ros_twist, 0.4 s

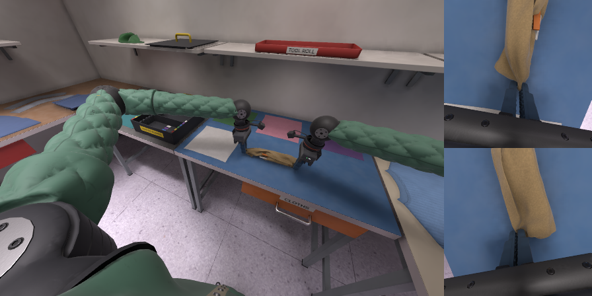R 676 -83 777, 0 14 -99, 100 0 0, 2. L 686 160 779, -1 -18 -98, -100 3 0, 7. Base. Camera 140 35 1268, 69 31 -66, 41 -91 0

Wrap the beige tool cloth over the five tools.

right_twist: {linear: {x: 0.000, y: 0.000, z: 0.000}, angular: {x: 0.00, y: 0.00, z: 0.00}}
right_gripper: {position: 0.000}
left_twist: {linear: {x: 0.000, y: 0.000, z: -0.001}, angular: {x: 0.00, y: 0.00, z: 0.00}}
left_gripper: {position: 0.011}
cmd_vel: {linear: {x: 0.000, y: 0.000}, angular: {z: 0.000}}
